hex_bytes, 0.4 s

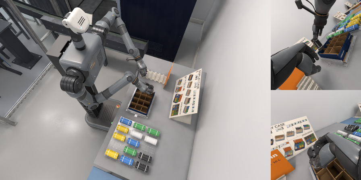R 145 1099 622, 69 67 26, 37 -2 -93, 40, tips 17 19 124, 26 76 125, 6 74 124, -14 43 56. L 87 1147 792, 22 91 -36, -46 42 78, 20, tips 17 -29 123, 25 -65 124, 6 -65 124, -13 -40 66. Base. Camera 1275, 2 88 48, 100 -2 0

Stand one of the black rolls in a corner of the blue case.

78E7F28828267F7826BCA800800800800800800800800800800800800800800800800800800CBB800800800800800800800800800800800800800800800
